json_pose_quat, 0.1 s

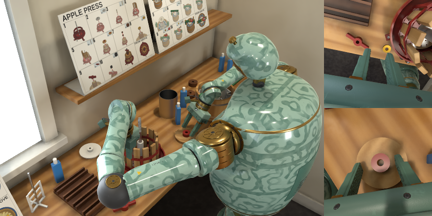R 383 -99 47, 20 46 -86, 91 -40 0, 60. L 374 311 180, 1 0 -100, 0 -100 0, 28. Base. Camera -287 916 1057, 51 -63 -59, -77 -63 1
{"right": {"position": [0.383, -0.099, 0.047], "rotation": [0.144, -0.809, -0.526, -0.220], "gripper": 0.060}, "left": {"position": [0.374, 0.311, 0.180], "rotation": [0.001, -1.000, 0.000, -0.003], "gripper": 0.028}, "base": [0.000, 0.000, 0.000]}

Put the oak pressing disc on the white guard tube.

{"right": {"position": [0.385, -0.096, 0.039]}}
